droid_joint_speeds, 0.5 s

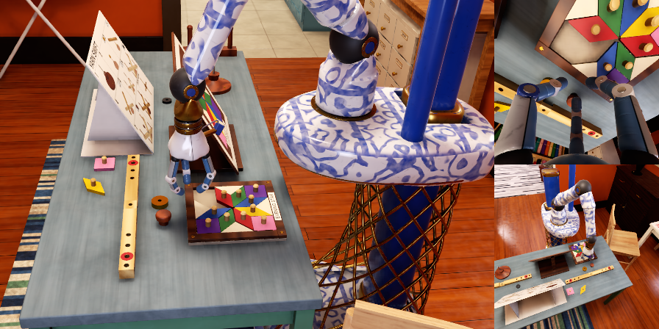R joints -27 41 -8 116 12 25 -90, 429 142 77, 0 -1 -100, -17 99 -1, 33, tips 0 -25 147, 21 12 147, -21 12 146. Torso joints 569. Base. Camera 454 1241 834, -12 -84 -54, -99 11 4

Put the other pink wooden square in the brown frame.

[0.34, 0.33, -0.22, -0.71, 0.19, 0.44, 0.24, 0.77, 0.000, 0.000, 0.000, 0.000, 0.000, 0.000, 0.000, 0.000, 0.000, -0.002, 0.000, 0.000, 0.000]
